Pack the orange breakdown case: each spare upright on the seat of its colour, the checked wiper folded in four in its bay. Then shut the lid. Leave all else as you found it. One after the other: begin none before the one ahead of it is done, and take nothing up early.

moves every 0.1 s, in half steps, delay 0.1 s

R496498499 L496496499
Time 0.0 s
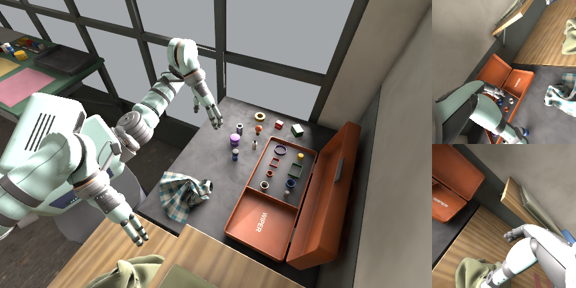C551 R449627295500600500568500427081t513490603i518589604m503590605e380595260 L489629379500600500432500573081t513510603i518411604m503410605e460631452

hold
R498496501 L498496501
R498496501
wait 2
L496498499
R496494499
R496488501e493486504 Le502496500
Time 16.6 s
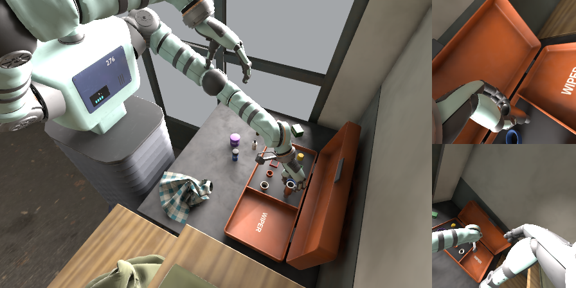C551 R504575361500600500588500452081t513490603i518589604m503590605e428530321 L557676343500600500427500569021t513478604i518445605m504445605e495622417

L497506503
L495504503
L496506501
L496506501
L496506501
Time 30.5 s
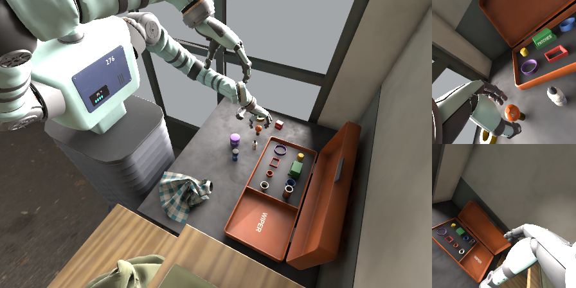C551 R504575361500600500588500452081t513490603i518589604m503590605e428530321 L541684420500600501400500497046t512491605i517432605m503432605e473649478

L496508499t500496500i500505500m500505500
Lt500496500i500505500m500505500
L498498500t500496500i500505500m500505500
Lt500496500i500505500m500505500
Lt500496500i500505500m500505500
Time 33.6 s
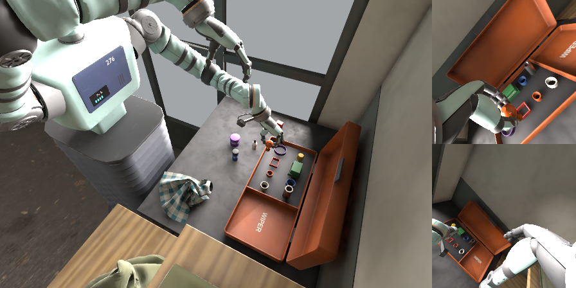C551 R504575361500600500588500452081t513490603i518589604m503590605e428530321 L545668379499600500413499549022t512481605i518446606m503446605e491640455

L503544439499530498500
L500548467499522498500
L498540489498514500500
L497522497
L496506499
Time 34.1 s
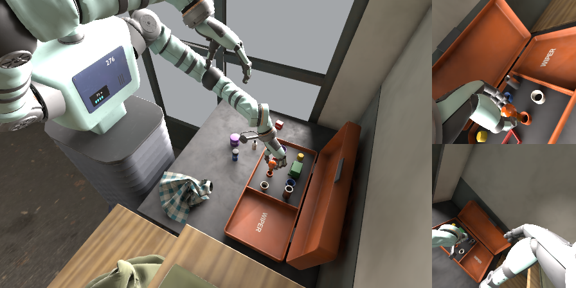C551 R504575361500600500588500452081t513490603i518589604m503590605e428530321 L546678365500600500427500568022t512481605i518446606m503446605e493638445

L498500501
hold
hold
L498498500
L498502500498500501500
L498506500497500503500
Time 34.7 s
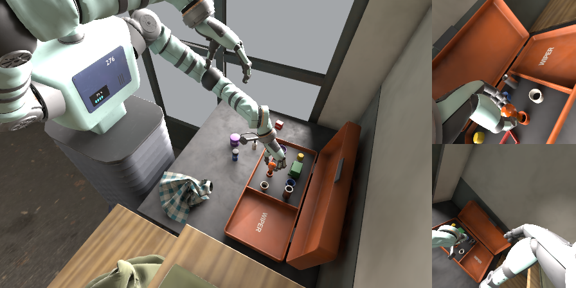C551 R504575361500600500588500452081t513490603i518589604m503590605e428530321 L546679365499600500427500568022t512481605i518446606m503446605e492639445

L498506500495500503500
L498506500i500509497m501503500
L498508501
L498508501
L498508500
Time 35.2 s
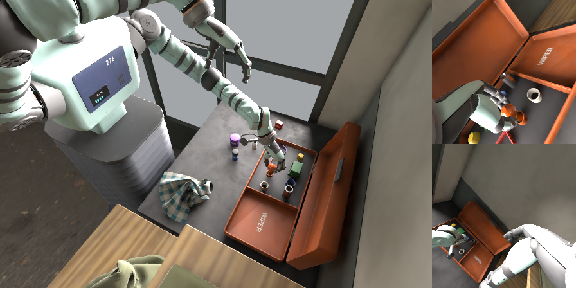C551 R504575361500600500588500452081t513490603i518589604m503590605e428530321 L546682365497600497427500568022t512481605i518446606m504446606e492639446

L496508499
L498508500500500500500
L498506500
L498506500
L498508501
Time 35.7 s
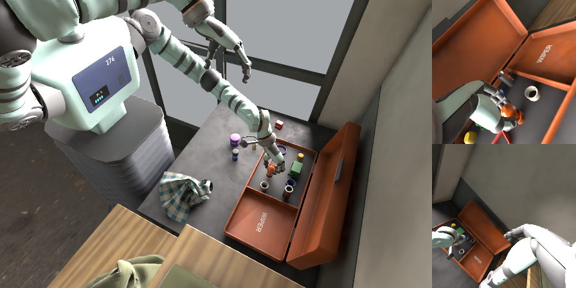C551 R504575361500600500588500452081t513490603i518589604m503590605e428530321 L546685365497600496427500568022t512481605i518447606m504446606e491640445

L498496500
L500496500
Lt502487497
L498498501
hold
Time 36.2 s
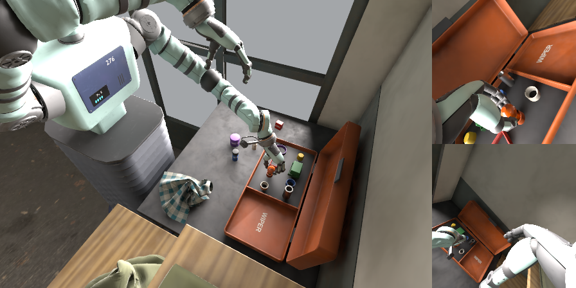C551 R504575361500600500588500452081t513490603i518589604m503590605e428530321 L547685365497600497427500568022t512481605i518447605m504446606e491640445

hold
Lt502491498i499506498m500502499
L498496501t500497500i500502500m500501500
L498494501t500501500i500499500m500499500
L498492500t500501500i500499500m500499500
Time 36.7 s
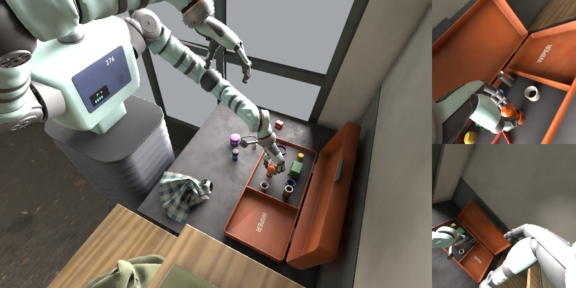C551 R504575361500600500588500452081t513490603i518589604m503590605e428530321 L546684365497600497427500568023t513482605i518446606m504446606e491640445

Lt500502500i500498500m500498500
L496488501t500502500i500498500m500497500
L493466502t500505500i500492500m500492500
L486444507t500510500i500487500m500487500
L459442525502500500500t500514500i500484500m500484500
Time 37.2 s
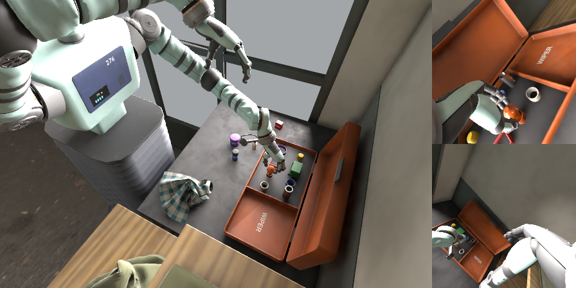C551 R504575361500600500588500452081t513490603i518589604m503590605e428530321 L546681365497600497427500568031t512485605i518442606m504442606e491640446

L430454543502502499500t500510499m500488499
L413474553502502499500t500504499
L408490558502500499500
L408498558504500499500t500499500
L413502553
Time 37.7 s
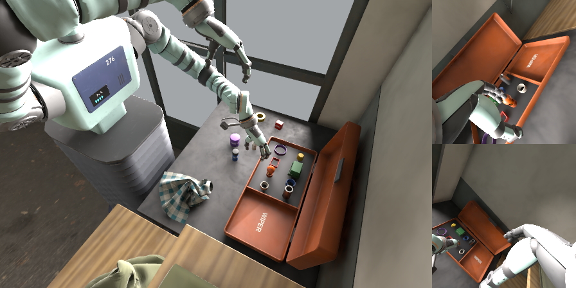C551 R504575361500600500588500452081t513490603i518589604m503590605e428530321 L529672377499600498427501569058t512497604i518426606m504425605e486644461

L435510538
L459516523502500500500
L479512511
L491504502
L496500499
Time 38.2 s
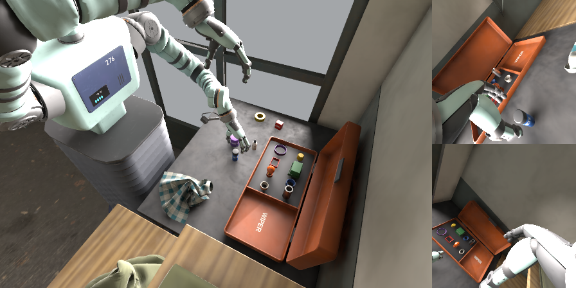C551 R504575361500600500588500452081t513490603i518589604m503590605e428530321 L514674386500600499427500569058t512496604i518426606m504425605e478648472

hold
hold
L496506499t500496500m500503500
L496516499t500494500i499502499m500505500
L498522500t500494500
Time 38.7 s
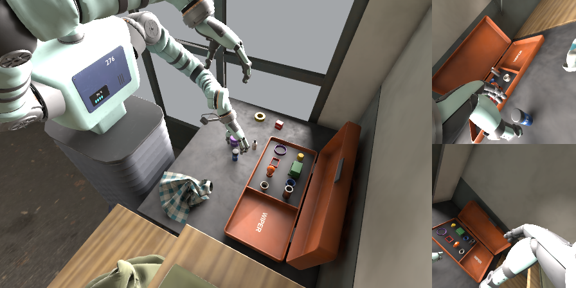C551 R504575361500600500588500452081t513490603i518589604m503590605e428530321 L514676386500600500427500569055t512494604i518426606m504427605e477649472

L498524500502500499500t500495500i500504499m500505500
L498522500t500495500i500506500m500505500
L498518500t500496500i500506500m500505500
L496512499t500496500i500505500m500505500
L496508499t500496500i500505500m500505500
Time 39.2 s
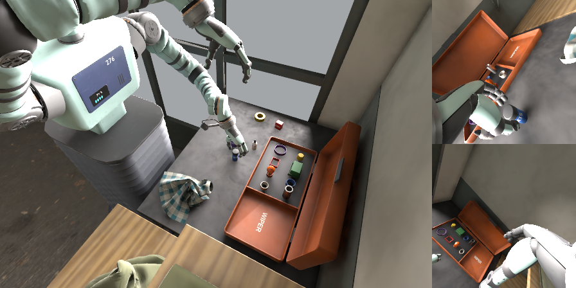C551 R504575361500600500588500452081t513490603i518589604m503590605e428530321 L514683386500600501427500569040t513487604i518434605m504434605e475650472

Li500505500m499505500
Lt500497500m499505500
L498498501t500496500i500504500m500505500
Li500504500m500505500
Lt500496500i500504500m500505500
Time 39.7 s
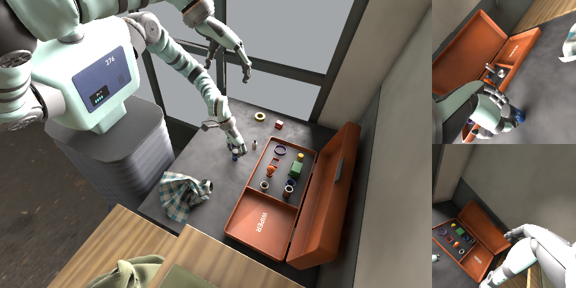C551 R504575361500600500588500452081t513490603i518589604m503590605e428530321 L514684386500600501427500569028t513482604i518440605m503442605e474650472

Lt500496500i500504500m500505500
Lt500496500i500504500m500505500
Lt500501500i500504500m500499500
Li500504500
Lt500496499i500501500m500502499
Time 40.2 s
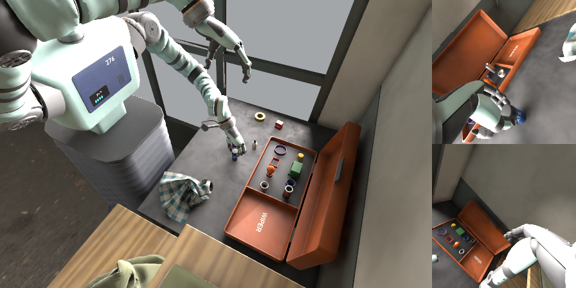C551 R504575361500600500588500452081t513490603i518589604m503590605e428530321 L514684386500600501427500569022t513480605i518446605m503445606e474650472

Lt501490498i500502499m500505499
Lt501491498i500501499m500504499
Lt501491498i500503499
L499496498498500500500i500504499
L500492498t500492499m501504499
